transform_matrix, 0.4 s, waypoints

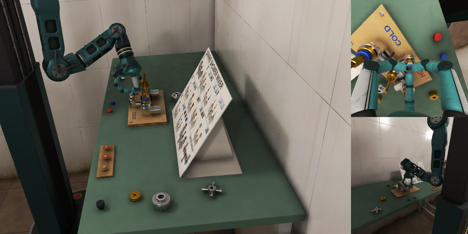R 309 46 928, 0 1 -100, -52 85 1, 15, tips 0 -17 137, 13 7 137, -13 8 137. Base. Camera 519 -1223 1544, -3 86 -50, 100 0 -5
matrix: -0.855 -0.519 -0.001 0.309 -0.519 0.855 0.007 0.046 -0.003 0.006 -1.000 0.928; gripper: 0.015; thumb: 0.000 -0.017 0.137; index: 0.013 0.007 0.137; middle: -0.013 0.008 0.137
base: 0.000 0.000 0.000

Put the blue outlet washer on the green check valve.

matrix: -0.855 -0.519 0.025 0.307 -0.519 0.855 -0.012 0.047 -0.015 -0.023 -1.000 0.921; gripper: 0.000; thumb: 0.000 -0.014 0.135; index: 0.008 0.004 0.134; middle: -0.008 0.005 0.134
